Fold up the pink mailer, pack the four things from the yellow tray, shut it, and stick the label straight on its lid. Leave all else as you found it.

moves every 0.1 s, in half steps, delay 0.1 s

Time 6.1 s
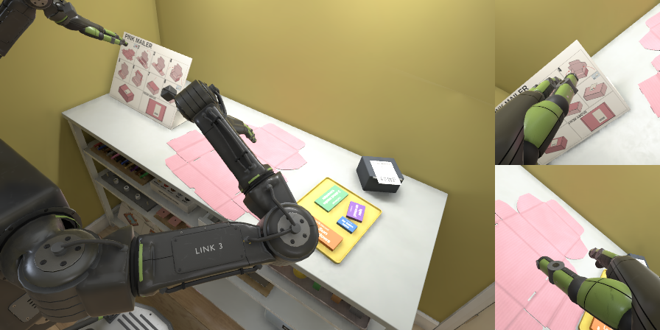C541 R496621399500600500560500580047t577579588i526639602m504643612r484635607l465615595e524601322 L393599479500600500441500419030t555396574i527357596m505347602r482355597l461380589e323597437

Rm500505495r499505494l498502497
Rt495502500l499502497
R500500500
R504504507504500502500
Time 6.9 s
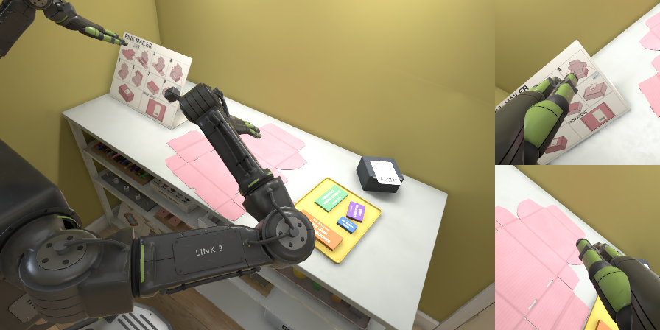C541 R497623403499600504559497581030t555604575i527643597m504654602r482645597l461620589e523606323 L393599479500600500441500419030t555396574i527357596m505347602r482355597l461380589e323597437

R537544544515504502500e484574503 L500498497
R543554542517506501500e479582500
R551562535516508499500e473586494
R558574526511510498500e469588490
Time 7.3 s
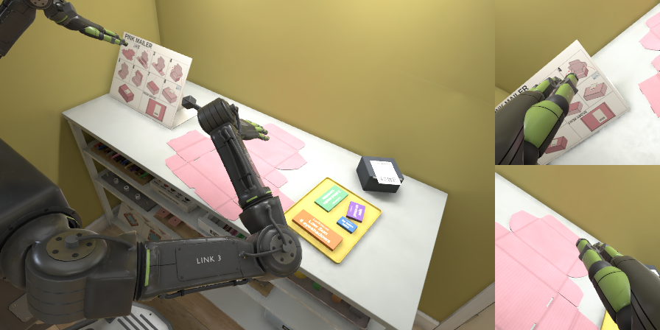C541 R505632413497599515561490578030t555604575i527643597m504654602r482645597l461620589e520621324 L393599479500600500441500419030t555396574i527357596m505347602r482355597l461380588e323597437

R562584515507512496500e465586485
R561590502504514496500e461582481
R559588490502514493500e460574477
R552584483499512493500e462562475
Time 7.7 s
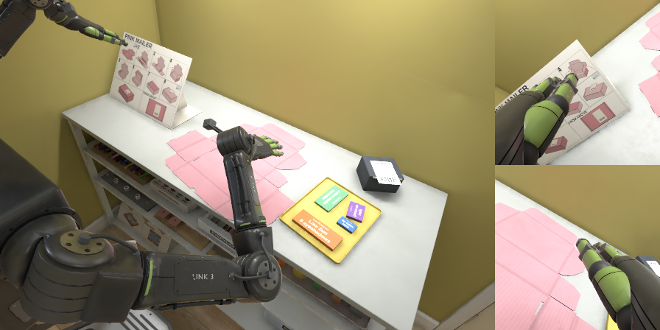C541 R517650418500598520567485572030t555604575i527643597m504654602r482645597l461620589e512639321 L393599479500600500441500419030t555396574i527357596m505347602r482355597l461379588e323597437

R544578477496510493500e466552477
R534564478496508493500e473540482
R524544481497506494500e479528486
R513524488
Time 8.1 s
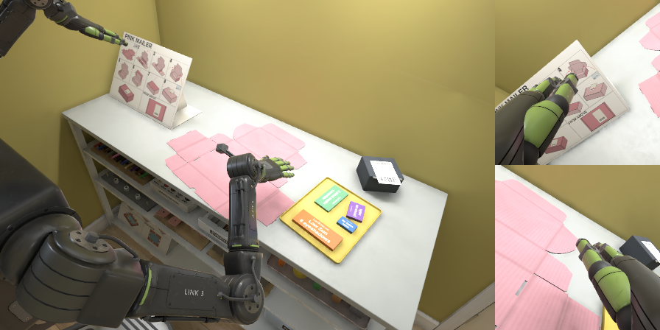C541 R527667414506598518572483568030t555604575i527643597m504654602r482645597l461620589e505650316 L393599479500600500441500419030t555396574i527357596m505347602r482355597l461379588e323597437

R505508493499502499500
hold
hold
hold
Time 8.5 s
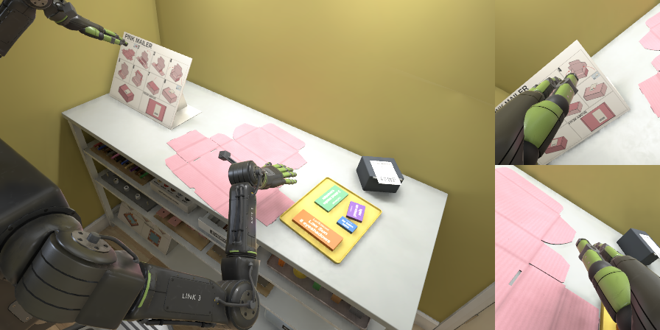C541 R529670412508598516573483567030t555604575i527643597m504654602r482645597l461620589e504652315 L393599479500600500441500419030t555396574i527357596m505347602r482355597l461379588e323597437

hold
R497496497
R499494496
Ll499498497
hold
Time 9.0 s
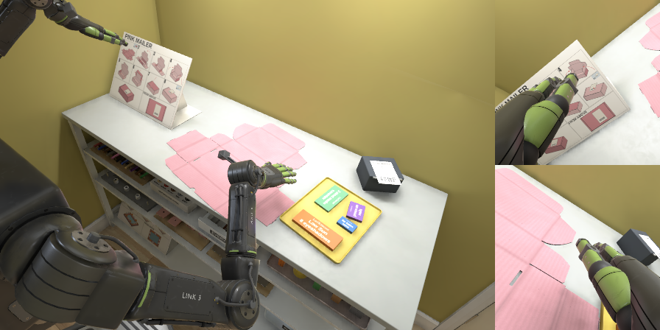C541 R529670412508598516573483567030t555604575i527643597m504654602r482645597l461620589e504652315 L393599479500600500441500419030t555396574i527357596m505347602r482355597l461379588e323597437

hold
L526532496501504499500
L550566496502508496500
L560584495502510493500
L560582495503510492500
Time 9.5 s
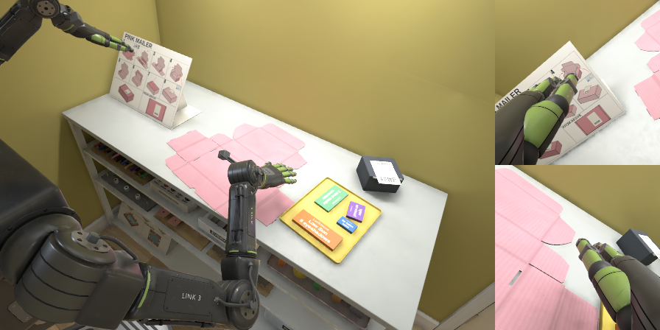C541 R529670412508598516573483567030t555604575i527643597m504654602r482645597l461620589e504652315 L398606479501600500439501421030t555396574i527357596m505347602r482355597l460379588e323600437

L560582495503510494500
L560580495503510494500
L560580495503510494500
R500500497 L558580496503510494500
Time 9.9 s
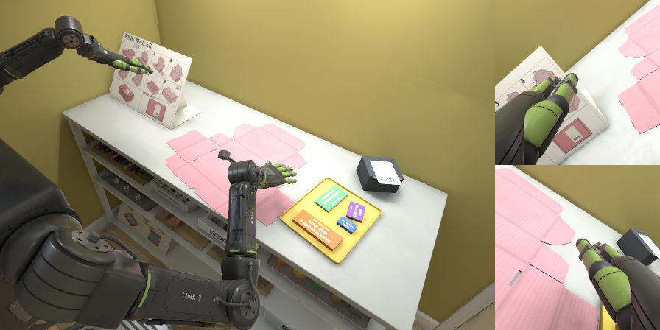C541 R529670412508598516573483567030t555604575i527643597m504654602r482645597l461620589e504652315 L411623479506600502433505426030t555396574i527357596m505347602r482355597l460379588e325607438

L558580496503510492500
L558580496503510492500e524536503
L558580496503510494500e531534504
L558580496503510494500
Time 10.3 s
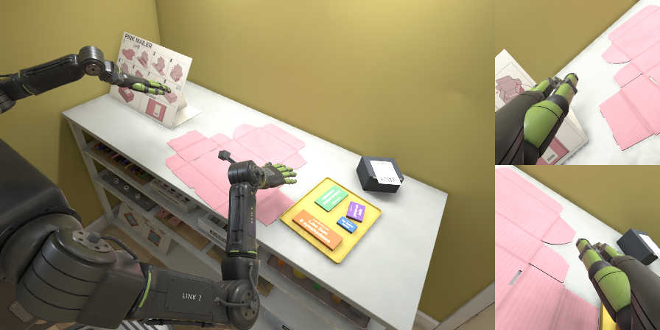C541 R529670412508598516573483567030t555604575i527643597m504654602r482645597l461620589e504652315 L424641478511599503428510431030t555396574i527357596m505347602r482355597l460379588e330615438

L560582495505510493500
L558580496505510493500
L558580496502510493500
L554574497502510493500
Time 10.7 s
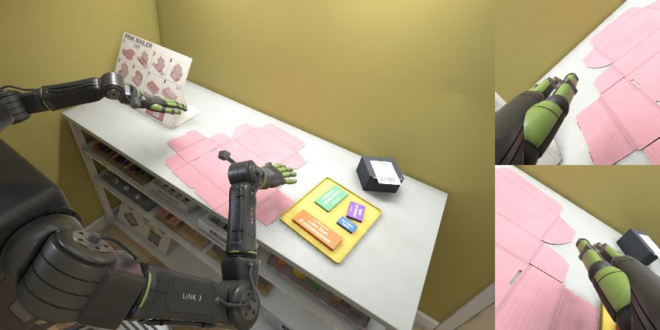C541 R529670412508598516573483567030t555604575i527643597m504654602r482645597l461620589e504652315 L437659478515599505424514437030t555396574i527357596m505347602r482355597l460379588e338624439

L534546496
L511514498
hold
R499498499
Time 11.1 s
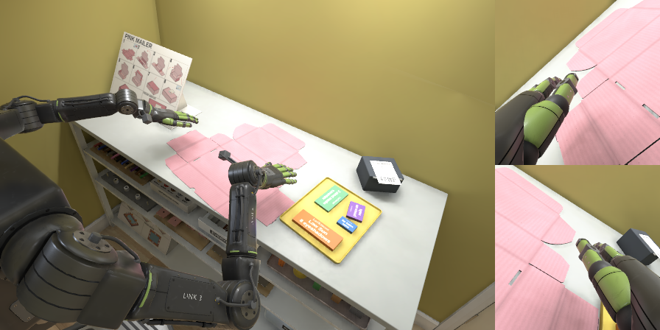C541 R529670412508598516573483567030t555604575i527643597m504654602r482645597l461620589e504652315 L445670478518598504421517441030t555396574i527357596m505347602r482355597l460379588e344629438

hold
hold
L499496499
R500498500
hold
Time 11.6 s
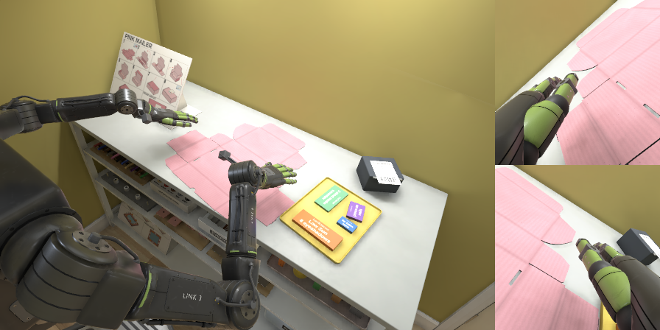C541 R529670412508598516573483567030t555604575i527643597m504654602r482645597l461620589e504652315 L444670478518598505421517441030t555396574i527357596m505347602r482355597l460379588e344629438

R499498499
L500496497
hold
R499514499 L510512508
R499542499 L527542527
R499564499501500501500 L539564537
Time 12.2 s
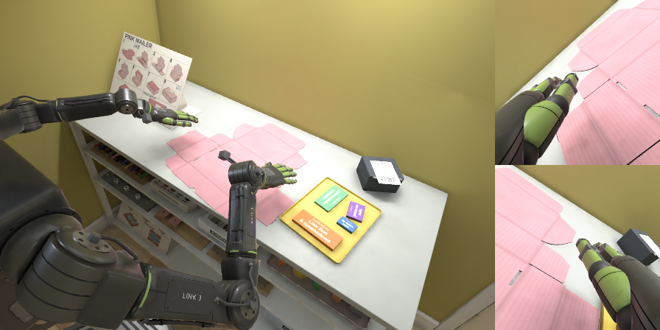C541 R529671412508598516573483567030t555604575i527643597m504654602r482645597l461620589e504653315 L445670479518598505421517441030t555396574i527357596m505347602r482355597l460379587e345630438

R499568499 L542566538
R497558497 L530558527
R497548497 L515550514
R497540497 L503542503e516510494
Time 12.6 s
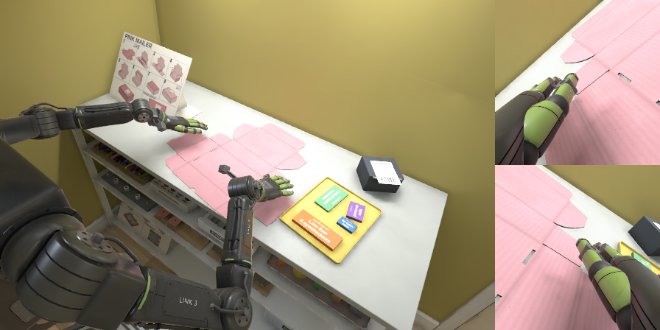C541 R529685412507598517573483567030t555604575i527643597m504654602r482645597l461620589e500657312 L453684486518598504421517441030t555396574i527357596m505347602r482355597l460379587e356635437

R494538497 L499538499l500497496
R497528497 L497528497
R499514499 L499514496
Lm500501502r500500501l500499498
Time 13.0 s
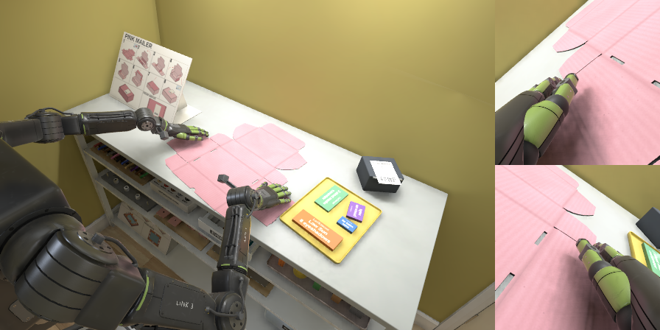C541 R528693412508598517573482567031t555604575i527643597m504654601r482645597l461620589e497659311 L453692487518598505421517441030t555396574i527357596m505346601r482355597l460378586e359637436

hold
Rr500499501l499502497 L500500500
Rl499503496 Lm499502502r500502502l499497497
hold
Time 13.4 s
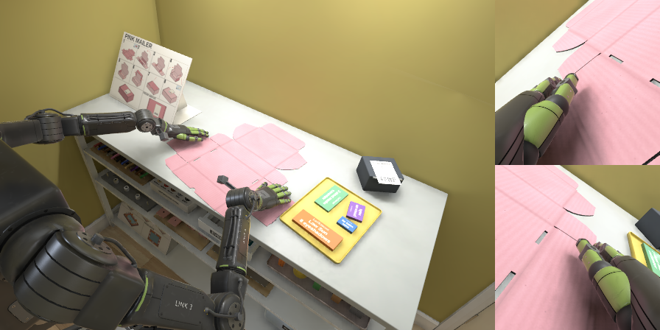C541 R528693412509598518572481566031t555604575i527643597m505655600r482645597l461621588e497659311 L453693487518598505421518441031t555396574i527356596m505345600r482354597l461379587e359637436

R496502490499496501500m500498502l499503495 L490498492m499502503
R490498480499490501500l499503495 L476496479499498501500r501500500
R482496468499484501500m500497503r500499502l499502497 L459496467499496501500r501501500l500501501
R477498459499482501500l500502497 L450496459499496501500
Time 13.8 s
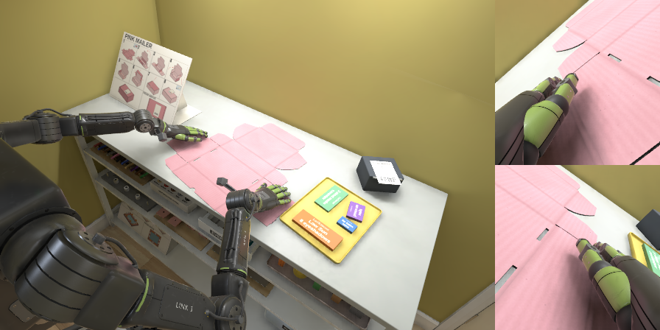C541 R528693410509598518570481569031t555604575i527644596m505655600r482645597l460622587e498659309 L452692485518598505422518440031t555396574i527357596m504346601r482355597l460376584e356638435

R477498456499480501500m499497503 L447498456500496500500m500503503
R477500456500480503500r501498502 L450498456500496500500m500503503r499500500
R478500458500480503500r501497503 L451500455499496501500r499499500
R478500461499482501500m500497503r500498502 L450500453499496501500m500501501r499500501
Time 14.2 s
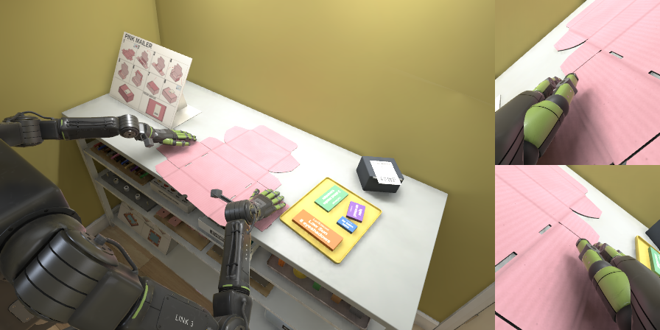C541 R523693402506598519560481578030t555604575i527643597m504653602r483645598l461622587e500657297 L441692477519598506424518438030t555396574i527357596m504347603r483355597l460377585e342639433

R477500462499484501500m500497504r500499500e516478458 L450500453499494501500
R475502460499486501500 L450498453m500501501
R475502463499488501500m501497503r499500500 L452500452499496501500
R472500469497492503500m501498503 L453500451499496501500e453486483
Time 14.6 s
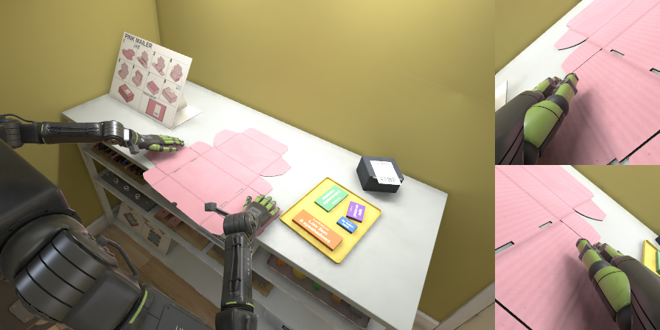C541 R518693394504598520549481585030t555604575i527643597m504653602r483644598l461622587e503653287 L430692467518598507426518435030t555396574i527357596m504347602r482355597l460377585e330639429

R470500470497494503500 L453500451499494501500
R470500470499494501500 L453500451m500501501r500501501
R476502476m500498502 L464500460499496501500
L483498481
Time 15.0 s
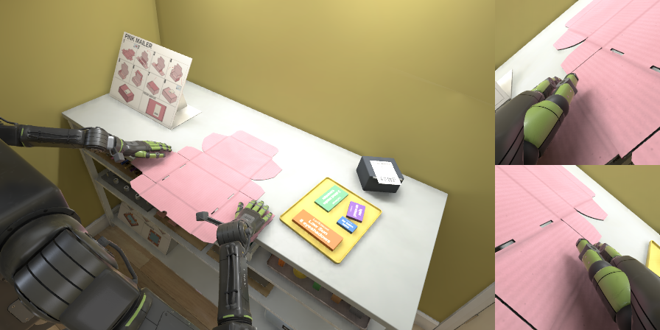C541 R512693388502598519544482588030t555604575i527643597m504654602r482645597l461622587e503651281 L421692457518598507428518433030t555396574i527357596m504347602r482355597l460377585e320636424

R497500497
Lr500501501
Rm500497503 L500500500
hold
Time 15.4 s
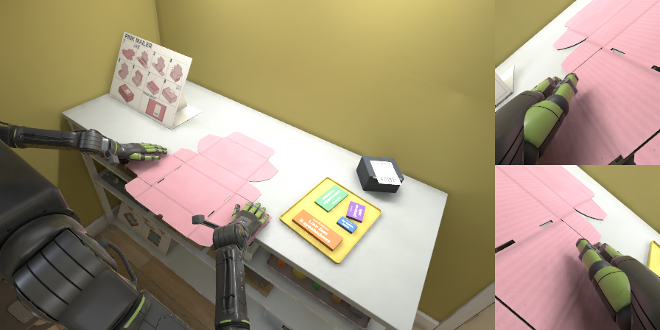C541 R510693386502598519544482588030t555604575i527643597m504654601r482645597l461622587e502651279 L418692454517598507429517432030t555396574i527357596m504347602r482355597l460377585e318636423

Rm500497503
Rm500497503 L500502497r500501501
hold
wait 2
R516474499500496500500m500497504r501499502 L514474479500502500500
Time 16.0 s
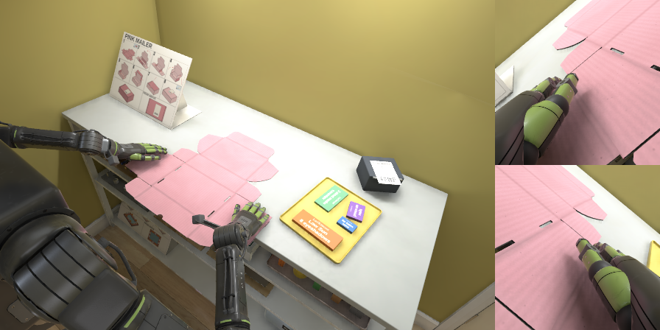C541 R510693386502598519544482588030t555604575i527643597m505653601r482645597l461622587e503651279 L418692454517598507429518432030t555396574i527357596m504346602r482355597l460377585e318636423

R530452500500490500500 L528452456501504499500r500502502
R540462512503482500500m500499501r500499500 L539460430504508496500r500500501
R544490522504476499500m500502498r500500499 L542488409506510495500m500499499r500499500
R545502526506474497500m500503497r499500500 L542504400507512496500
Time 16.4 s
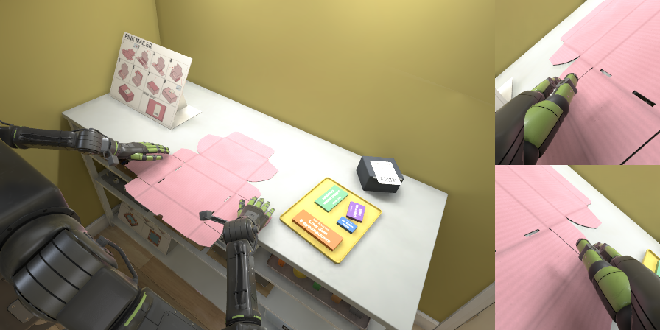C541 R516687388501598520537481591029t555604575i527643597m505651605r483644599l461622587e508645279 L424686446519598508427520435030t555396574i527357596m504348603r482356598l460377585e320638423

R545504526506472495500r500499500 L542506397507512496500e536554481
R545506526506472495500 L542506397506510495500e541556477
R548506527506474497500 L542506397506510495500r500500499e544558468
R548504527506474497500r499505494 L542506397507512496500e547558463
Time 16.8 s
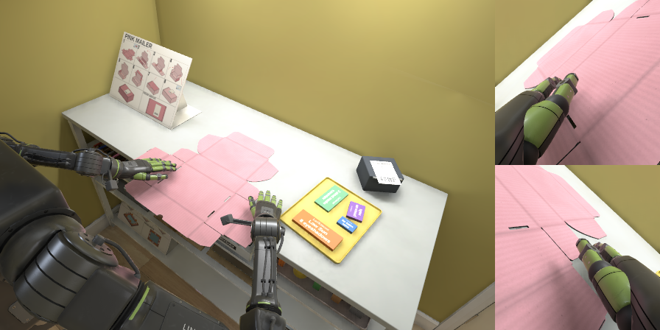C541 R526688394499597523517478596030t555604575i527643597m505654602r483640604l461622586e513640285 L433688424523597512423525442030t555396574i527357596m504347602r482355598l460377585e327650419

R545504526506472495500r499506493 L542508397509512495500r500500499e550558457
R544506528506472495500 L541506399507512493500r500501500
R544504528506472495500 L539508403506512495500r500501500
R544504528504472496500 L533516420506508497500r500496495
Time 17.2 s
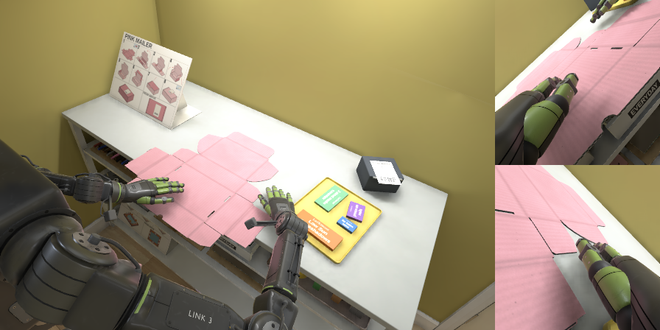C541 R536690399496596526498474596030t555604575i527643597m505654602r482642602l461622586e515639294 L443689403528595515419531450030t555396574i527357596m504347602r483359602l460377585e337662410

R541502528504474496500 L523526442503506497500
R529502520504482496500 L509530471501504499500
R514500509503490497500 L500530492
R504498502 L497526500r500501500e496498501
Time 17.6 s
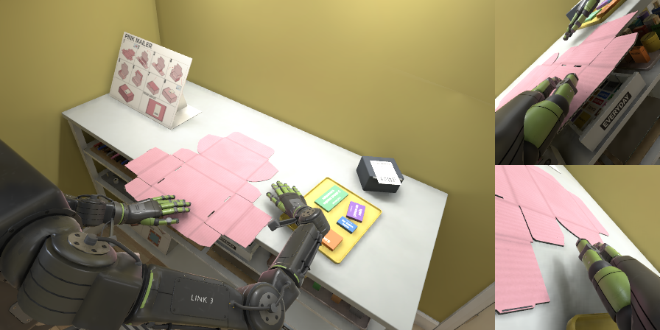C541 R544691405493596529480471593030t555604575i527643597m505654602r482642601l461622586e514641309 L449694390530594517417534455030t555396574i527357596m504347602r483358601l460377585e343668401

L497522500r500498497
L497516500r499498497
Lr499497496
Lt500499500r499498496
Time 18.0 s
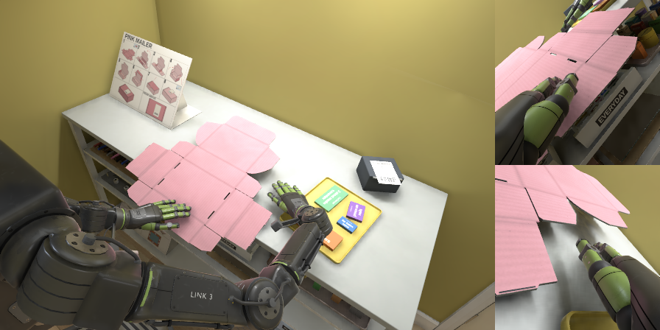C541 R545691405493595529478470593030t555604575i527643597m505654602r482642601l461622586e513641310 L448699390530594517417534456030t555396574i527357596m504346602r483357600l460377585e342668401

R497498500 Lr500498496
Lr500498496
Lr500502500
Lt501501500m500501501r500499496
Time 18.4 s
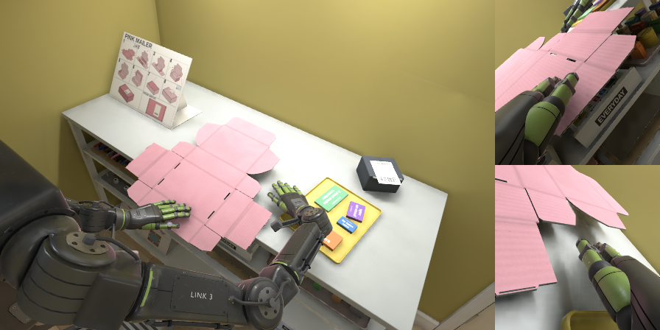C541 R545691405493595529478470593030t555604575i527643597m505654602r482642601l461622586e513641311 L448699390530594517417535456030t556396574i527357596m504346601r483356599l460377585e342668401

R496496501 Lr500499496
Lt500500501r500500498
Lr500501502
R499498499 Lm500503503
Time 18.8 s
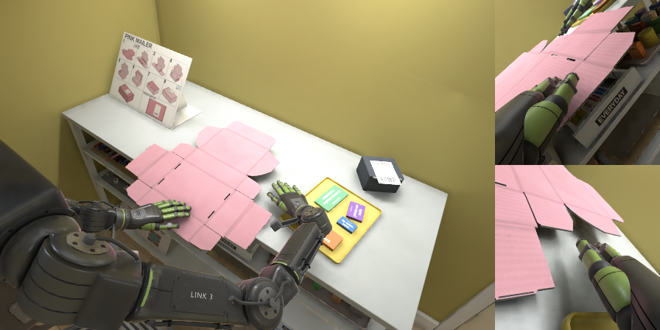C541 R545691406493595529478470593030t555604575i527643597m505654602r482642601l461622586e513641310 L448699390530594517417535456031t556396574i527357596m505345600r482355595l460377585e342668401

Lr500501503
L499502501m500503504r500502503
L497506500r500501502
L497508500
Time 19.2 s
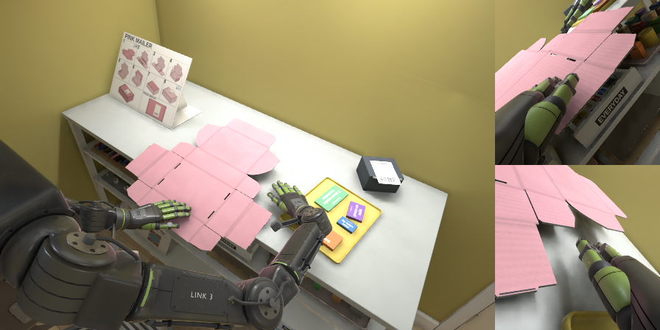C541 R545691405493595529479470593030t555604575i527643597m505654602r482642601l461622586e513641310 L448699390530594517417535456030t555396575i527357596m505346601r483356597l460377585e342668401

hold
Lm499503503r499500500
hold
hold
